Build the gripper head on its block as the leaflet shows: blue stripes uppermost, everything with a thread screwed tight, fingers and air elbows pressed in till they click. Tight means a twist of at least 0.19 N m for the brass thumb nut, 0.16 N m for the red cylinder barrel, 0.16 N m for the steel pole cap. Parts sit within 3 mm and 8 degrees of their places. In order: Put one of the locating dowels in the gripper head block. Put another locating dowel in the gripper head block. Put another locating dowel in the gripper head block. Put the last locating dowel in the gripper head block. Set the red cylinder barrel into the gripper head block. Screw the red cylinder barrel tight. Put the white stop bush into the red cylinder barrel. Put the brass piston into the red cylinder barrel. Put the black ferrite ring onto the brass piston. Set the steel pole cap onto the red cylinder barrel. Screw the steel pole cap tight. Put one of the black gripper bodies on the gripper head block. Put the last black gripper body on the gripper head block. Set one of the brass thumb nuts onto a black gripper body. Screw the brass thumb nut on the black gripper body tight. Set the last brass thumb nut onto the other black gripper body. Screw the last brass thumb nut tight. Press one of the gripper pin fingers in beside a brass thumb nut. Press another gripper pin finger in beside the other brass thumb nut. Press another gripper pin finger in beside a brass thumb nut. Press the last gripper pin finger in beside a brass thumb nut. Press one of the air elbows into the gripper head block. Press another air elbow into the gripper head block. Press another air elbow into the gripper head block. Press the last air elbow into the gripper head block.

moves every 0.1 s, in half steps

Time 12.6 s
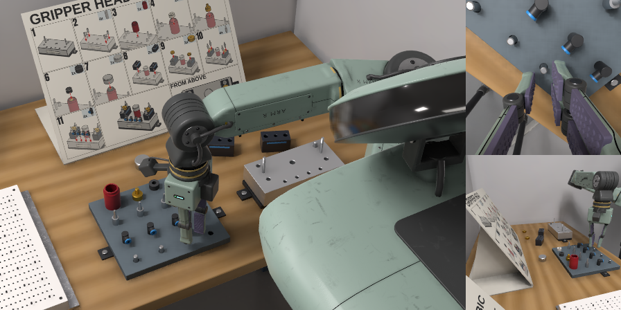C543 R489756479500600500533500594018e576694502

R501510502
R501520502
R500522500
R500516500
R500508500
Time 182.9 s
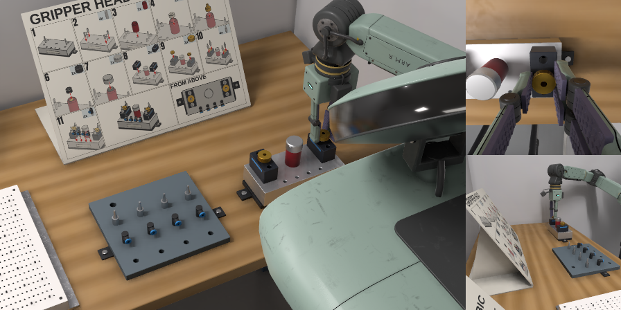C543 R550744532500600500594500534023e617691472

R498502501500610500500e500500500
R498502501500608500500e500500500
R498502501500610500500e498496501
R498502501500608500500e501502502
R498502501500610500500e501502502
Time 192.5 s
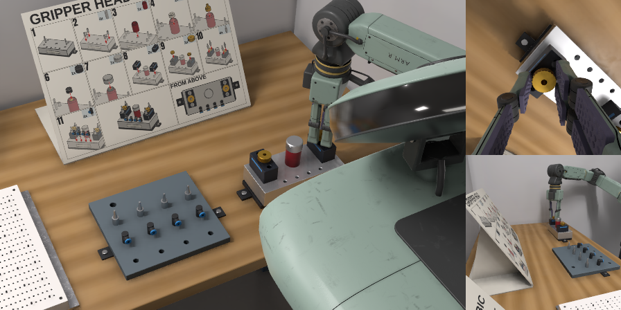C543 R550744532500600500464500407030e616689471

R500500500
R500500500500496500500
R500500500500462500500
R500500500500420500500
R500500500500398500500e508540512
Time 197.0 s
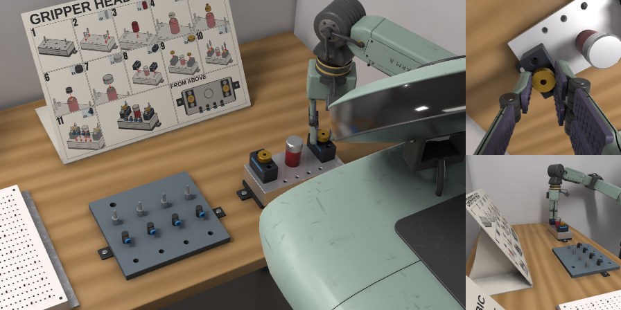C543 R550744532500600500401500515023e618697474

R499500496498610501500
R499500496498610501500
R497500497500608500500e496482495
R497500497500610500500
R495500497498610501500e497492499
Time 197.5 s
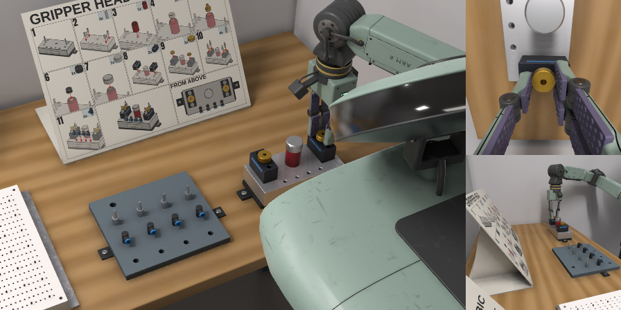C543 R550744532500600500461500592023e617690471

R495500497498610501500e499504504
R496500499501612502500
R494500500501612502500e501504502
R494500500501608502500e499504503
R494500502501610502500e500510506
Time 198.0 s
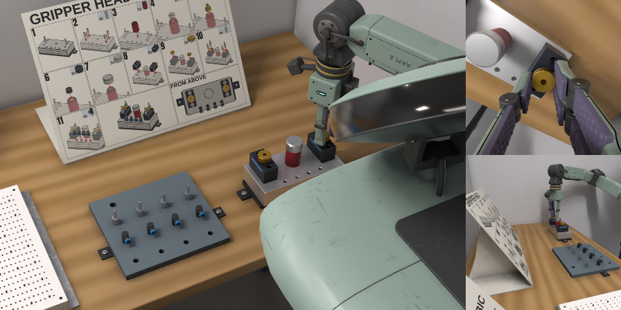C543 R550744531500600500558500581023e617690471

R494500502501610502500
R494500502501610502500e499504503
R495500504501608502500e499504503
R495500504500610500500e499500503
R495500504500612500500e501502502
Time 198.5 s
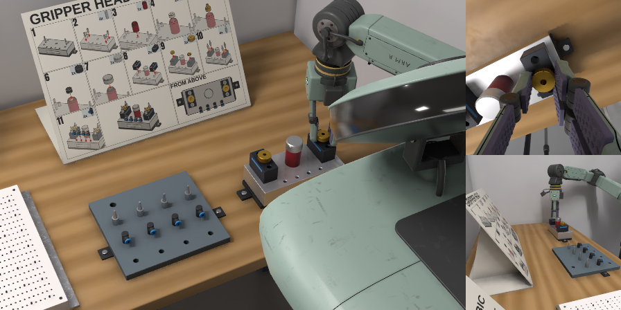C543 R550744531500600499600500493023e617690472

R497500505502610499500
R497500505502608499500e501502502
R497500505502608499500e501504502
R499500504502610499500e501510504
R499500504502610499500
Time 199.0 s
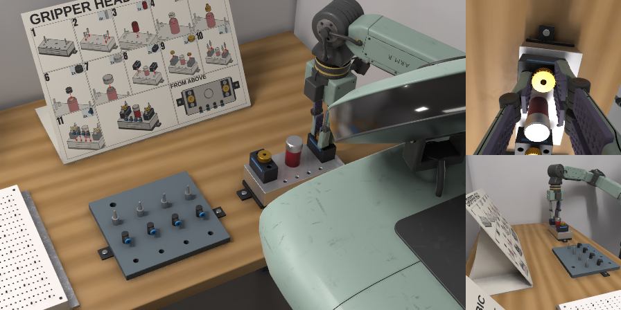C543 R550744531500600500547500412023e617691472

R499500504500612500500e501502502
R501500504500610500500e501504502
R501500502500608500500
R501500502500574500500
R501500502500532500500
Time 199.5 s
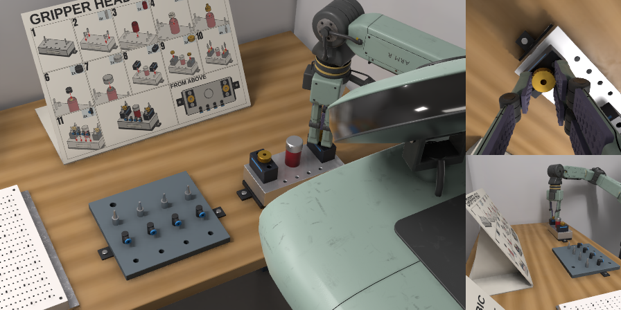C543 R550744532500600500466500406023e616688471

hold
hold
R501500502502500499510
hold
R500500500500500500500
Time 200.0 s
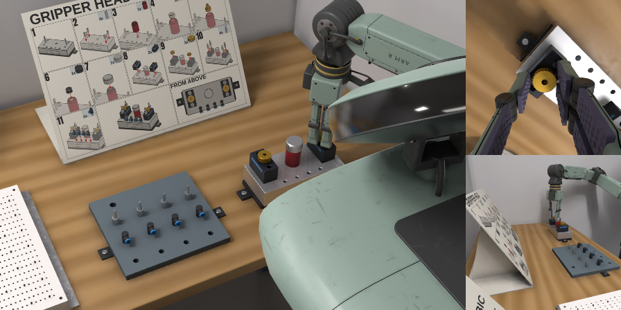C543 R550744532500600500465500406033e616687470

hold
R500500500500484500500
R500500500500442500500
R500500500500406500500
R500502500500392500500e507542517
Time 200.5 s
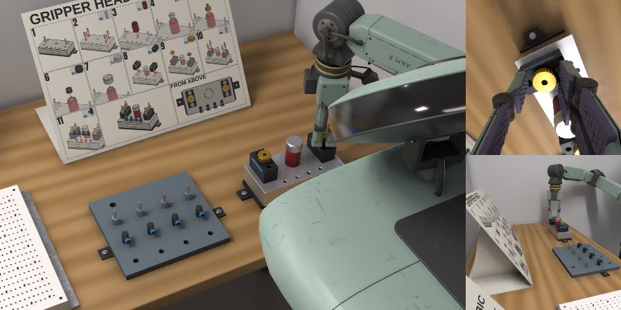C543 R550744532500600500513500401033e617691472

R498502501500390500500
R497500499500392500500
R499500498500392500500
R500500500500390500500e502516506
R500500500500392500500e500502500
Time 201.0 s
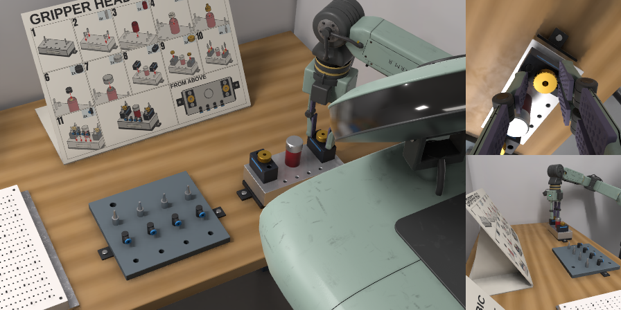C543 R550744532500600500591500459033e618699475

R499500498502392499500
R499500498502390499500e501498497
R500500500500390500500e500498500
R502500499500390500500e501506502
R500500500500390500500e499496498
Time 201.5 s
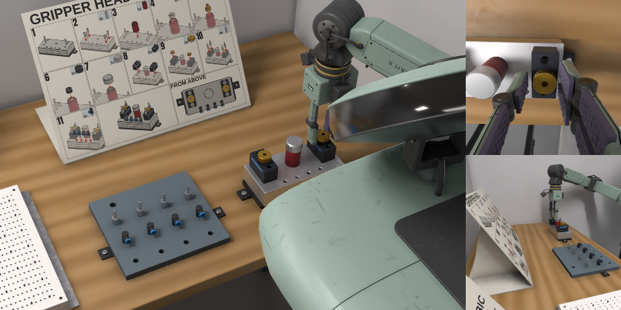C543 R550744532500600500583500556033e618700475

R500500500500394500500
R500500500500392500500e500498500
R500500500500390500500e501494497
R502500499500392500500
R502500499500392500500e501498497
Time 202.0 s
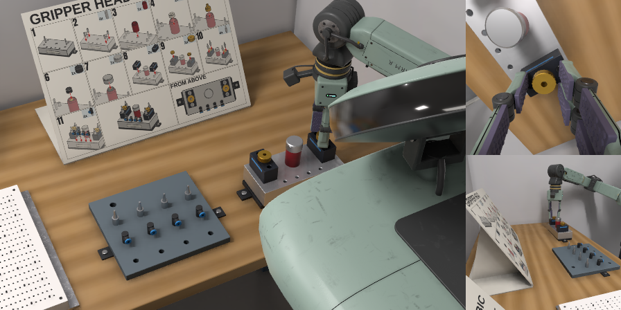C543 R550744531500600500506500600033e618700475

R500500500500392500500e499494498
R500500500500390500500e502504499
R500500500500392500500e499496498
R501500502500392500500
R500500500500394500500e500500500
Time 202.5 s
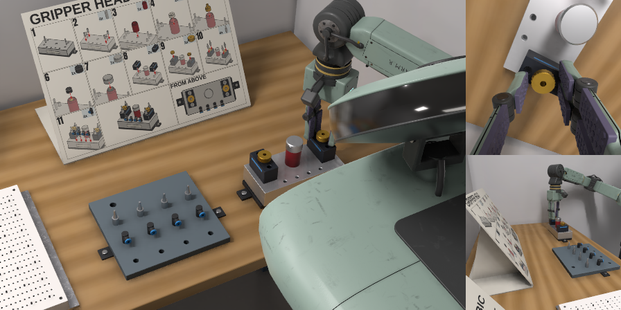C543 R550744532500600500413500549033e618700475

R500500500500390500500e499494498
R501500502502392499500
R501500502500392500500e501504502
R500500500500392500500e499494498
R500500500500410500500
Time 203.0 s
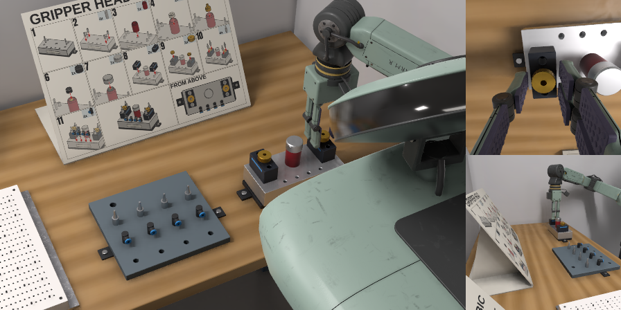C543 R550744532500600500412500453033e618700475

R500500500500452500500
hold
R500500500500498500500
R500500500500500500467
hold
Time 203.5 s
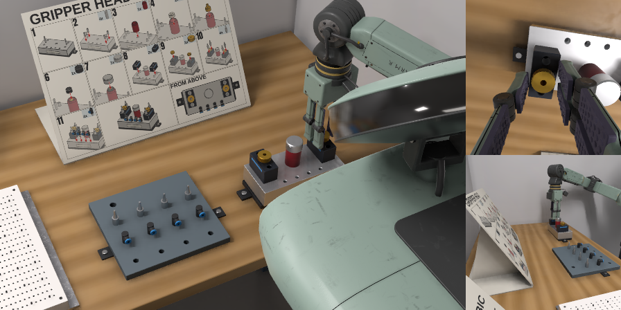C543 R550744532500600500419500442029e618701475

hold
hold
hold
hold
R500500500500516500500
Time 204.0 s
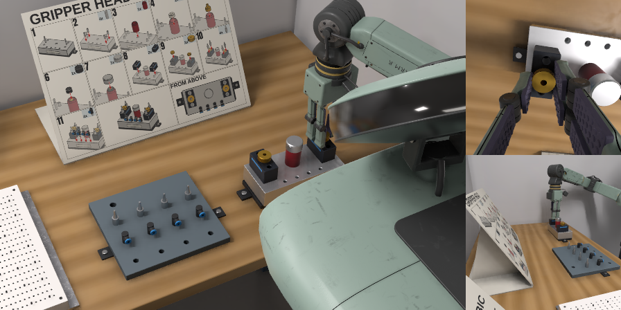C543 R550744532500600500418500443023e618701475

R500500500500558500500
R500500500500594500500
R499500498500608500500e496460487
R499500498500610500500
R499500498500610500500
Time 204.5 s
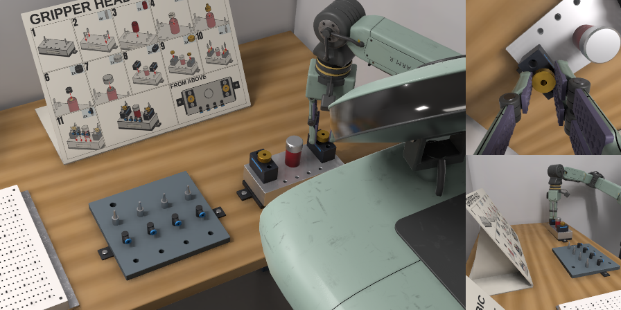C543 R550744532500600500404500528023e618694473

R497500499500608500500
R497500499500606500500e497492499
R497500499500608500500
R497500499500608500500e501504502
R496500499500610500500
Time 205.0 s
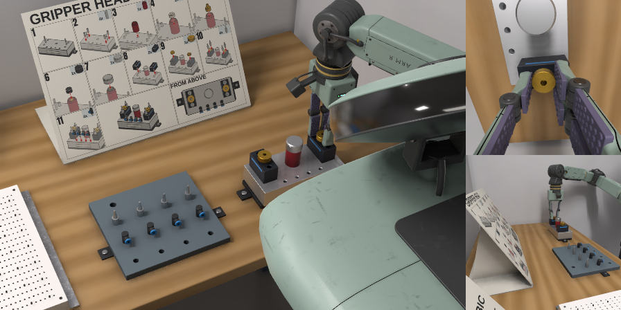C543 R550744532501600500472500596023e617690471

R496500499499610503500e501510504
R496500499501610502500e501508504
R496500501501608502500e499506504
R496500501500608500500e499502503
R494500502500606500500e498496501
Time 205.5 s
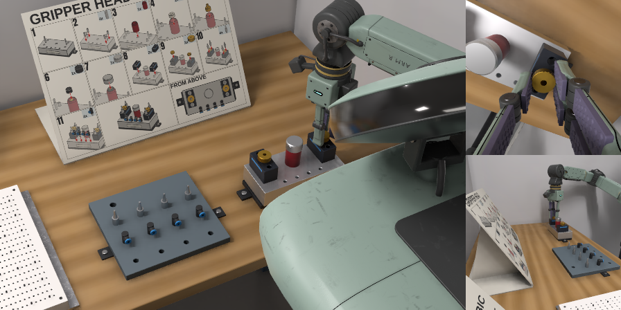C543 R550744531501600500567500574023e617691472

R494500502501608502500e501502502
R497500503501610502500
R497500503501610502500e499504503
R497500503502608499500e501506502
R497500503502610499500e502512506
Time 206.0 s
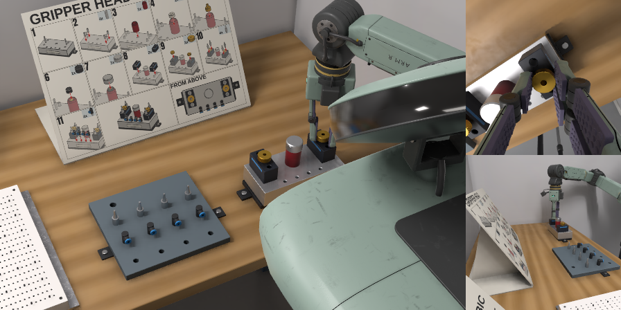C543 R550744531500600500598500481023e617690471

R497500503500608500500e501502502
R497500505501608502500e500500500
R499500503502608499500e500502500
R499500503502608499500e499496498
R499500503500608500500e502502499
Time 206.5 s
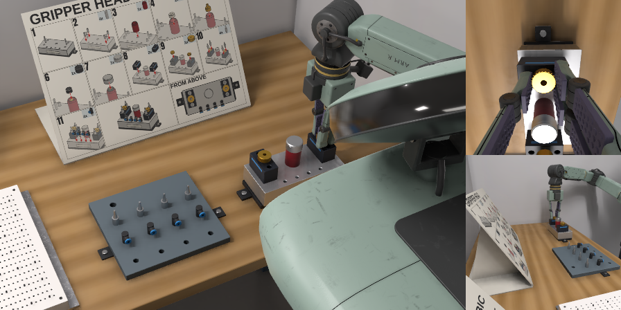C543 R550744532500600500536500407023e617690472

R501500502501608502500
R501500502501610502500e495478491
R501500502500592500500e497488497
R501500502500550500500
hold
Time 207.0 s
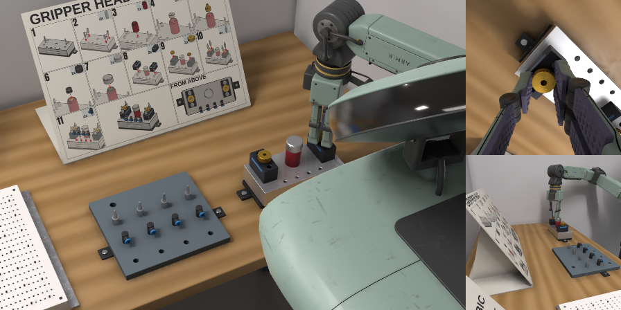C543 R550744532500600500464500407023e616688471

R501500502500502500500
hold
hold
R501500502500500500510
hold
hold
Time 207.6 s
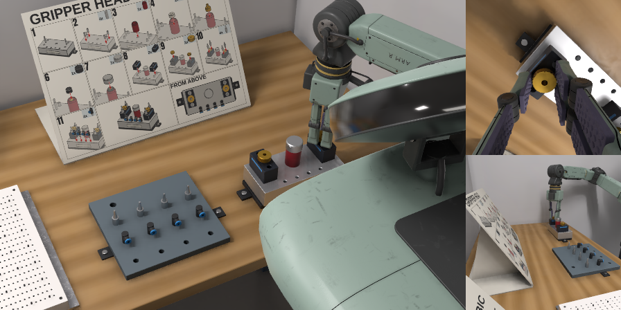C543 R550744532500600500463500407029e616687471

hold
R499500498500482500500
R499500498500440500500
R498500501500406500500
R498500501500392500500e505542517
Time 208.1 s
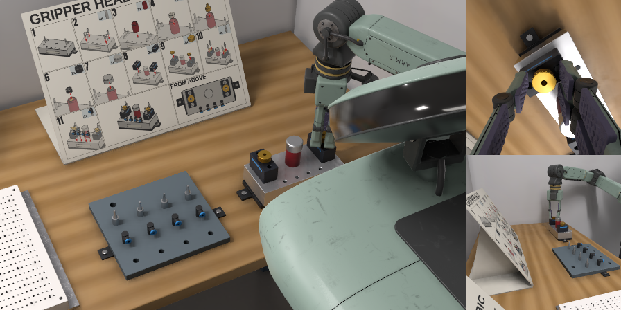C543 R550744532500600500502500400033e617691472

R498502501502390499500
R500502500502392499500
R499500498500392500500
R499500498500390500500e500516506
R500500500500390500500e500500500
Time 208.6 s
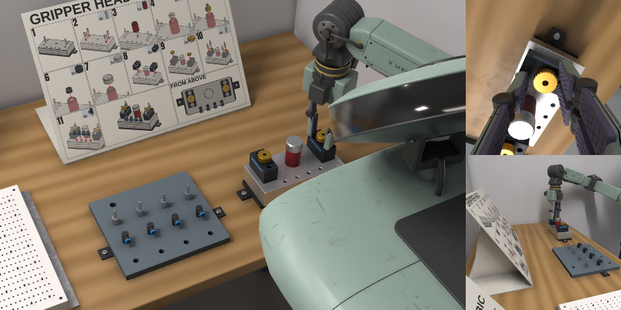C543 R550744532500600500586500449033e618700475

R500500500500390500500
R499500498500392500500e498496501
R499500498500390500500
R502498499502390499500e499504503
R500500500500390500500e503494495
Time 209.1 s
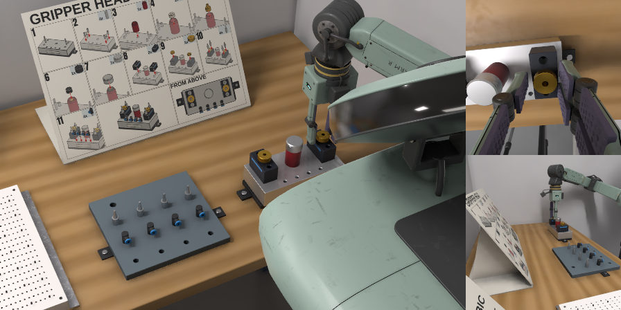C543 R550744532500600500589500546033e618700475

R500500500500390500500
R502500499500392500500e500500500
R502502499500390500500e501492496
R500500500500392500500
R500500500500392500500e500500500
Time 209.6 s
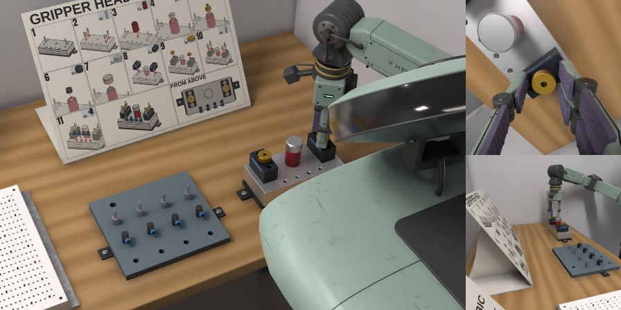C543 R550744531500600500507500600033e618700475

R500500500500390500500e500500500
R502500499500388500500e502504499
R500500500500392500500e499494498
R501500502500392500500
R500500500500392500500e500500500
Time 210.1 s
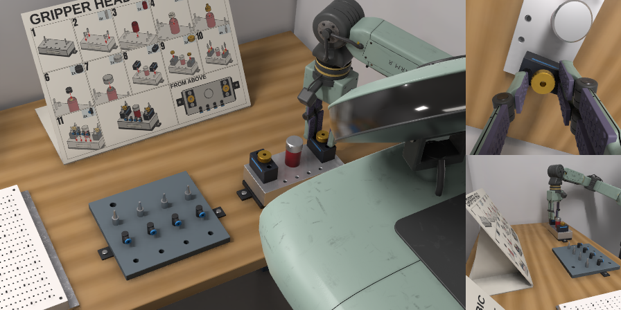C543 R550744532500600500418500557033e618700475

R501500502500394500500e499494498
R501500502500390500500
R500500500500392500500e502518506
R498500501500392500500e501494497
R500500500500406500500
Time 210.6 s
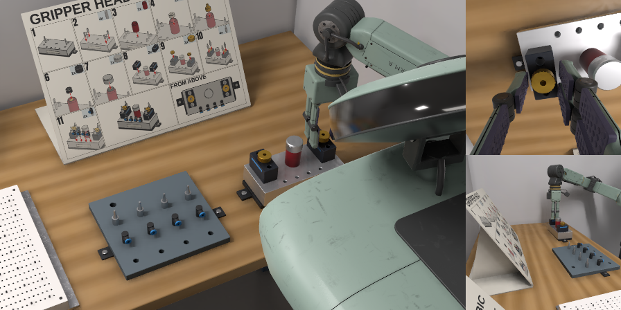C543 R550744532500600500408500461033e618701475

R500500500500450500500
hold
hold
R500500500500500500467
hold
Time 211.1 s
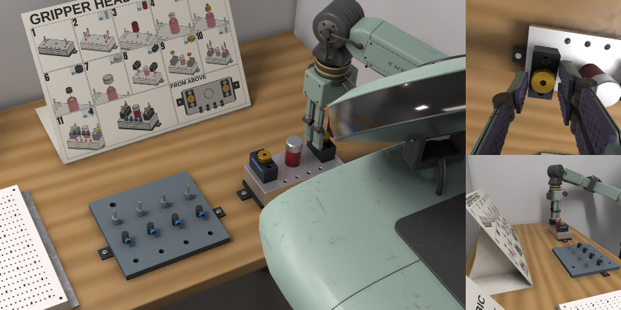C543 R550744532500600500419500442032e618701476

hold
hold
hold
hold
R500500500500516500500
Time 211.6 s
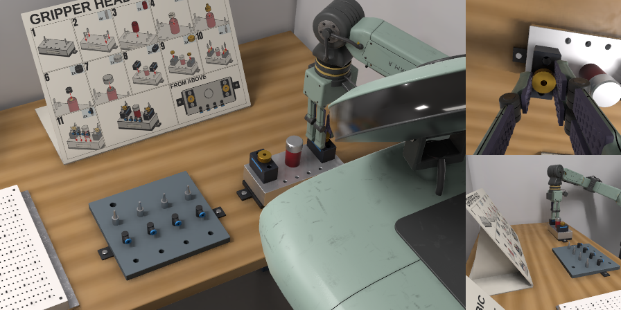C543 R550745532500600500419500442023e618702476

R500500500500554500500e500480492
R499500498500588500500
R499500498500600500500
R499500498500604500500
R499500498500604500500
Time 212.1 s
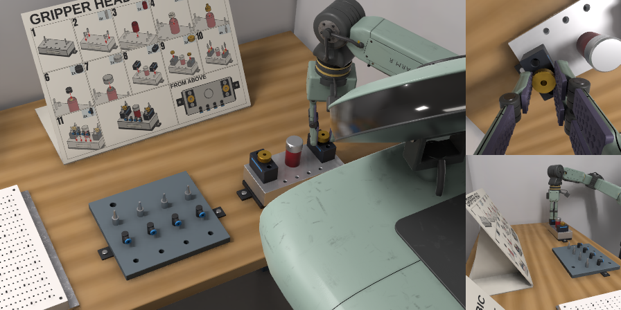C543 R550745532500600500401500512023e618695473

R497500499500602500500e493460485
R497500499500600500500e496484495
R497500499500602500500e499496498
R496500499500602500500e499502503
R496500499500602500500e499502503
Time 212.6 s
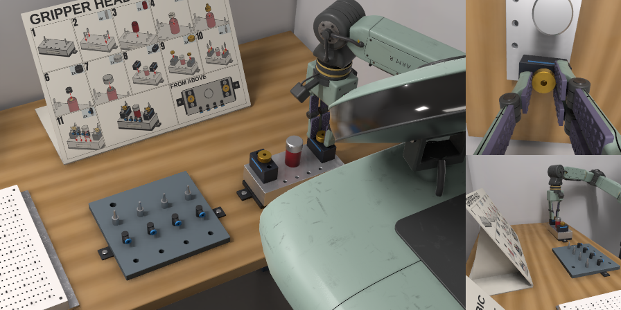C543 R550745532500600500453500588023e617691471

R496500499500602500500e500498500
R496500499501600502500e501506504
R496500499501604502500
R494500502501604502500e499506504
R494500502501602502500e499506504
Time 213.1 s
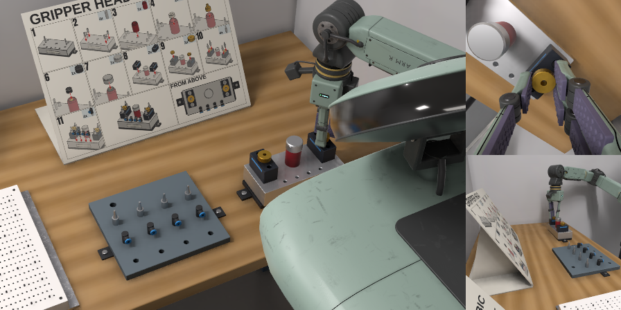C543 R550745531501600500545500589023e617690471

R494500502501604502500e497496499
R495500504501602502500e499502503
R495500504501602502500
R497500503501602502500e499506504
R497500503502602499500e501506502
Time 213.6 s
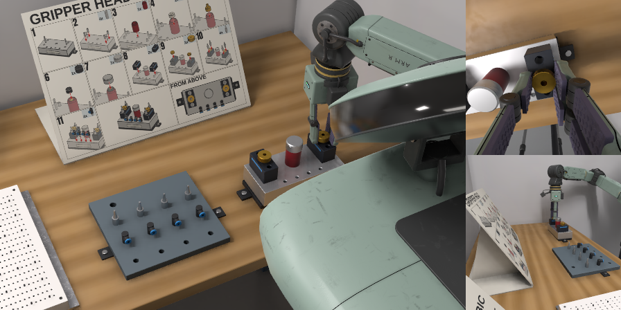C543 R550745531500600499599500515023e617690472

R497500503502604499500e501506502
R497500503501602502500e501502502
R497500505501604502500e500498500
R499500504500594500500e501508504
R499500503502576499500
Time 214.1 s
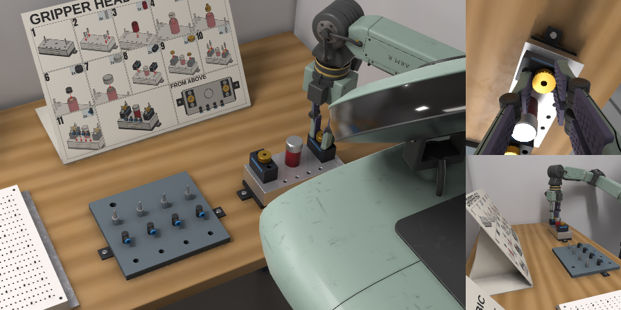C543 R550745532500600499570499429023e617691472

R499500503502556499500
R499500503501542502500e499492496
R499500503501528502500
hold
hold
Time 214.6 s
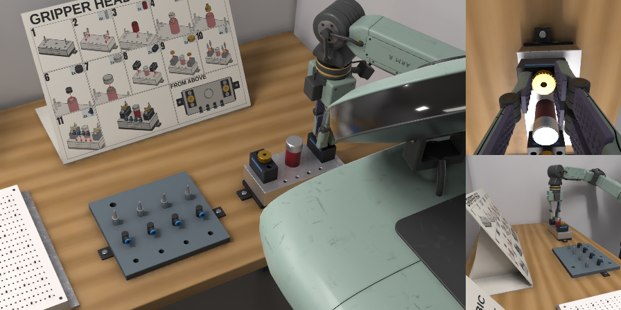C543 R550745532500600500543500409023e617689471

R500500500500500500500
hold
hold
hold
R498500501500500500510
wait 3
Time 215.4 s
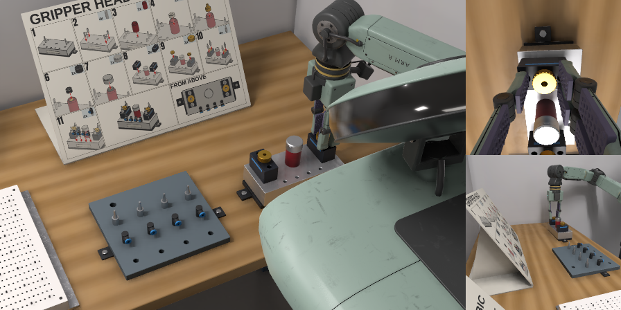C543 R550745532500600500542500409033e616689471

hold
R500488500
R498468501
R479454492500498500500e491498511
R448450481500494500490e481506527
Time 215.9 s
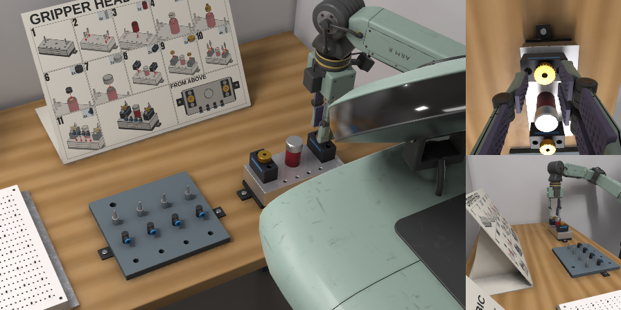C543 R548739531500600500543500410033e615688472

R421466470500486500500e469498535
R406486462500480500500e460488538
R401502460500478500500e454490542
R399508460500476500500e449492545
R395510460500474500500e444494547
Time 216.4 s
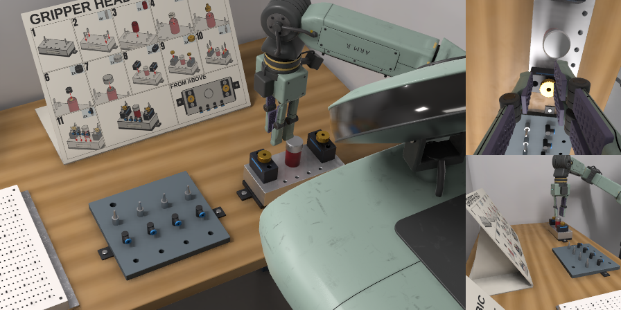C543 R524735521500600500558500419023e604686482

R399510458500474500500e438502551
R397510459499474503500e433526561
R399510460499476503500e428524556
R402516462500478500500e423512547
R401524460500478500500
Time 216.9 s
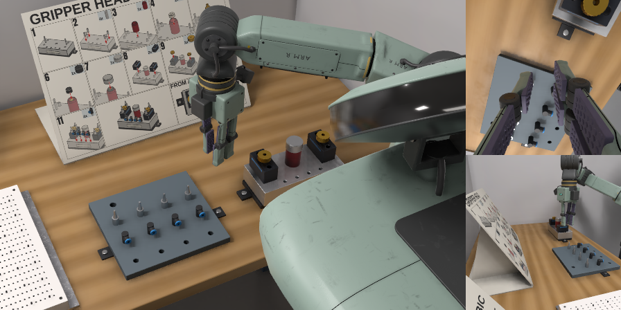C543 R499738511500600500574500433023e585689497

R425538469501484502500
R455554483501490502500
R481550493
R495536497
R502522499
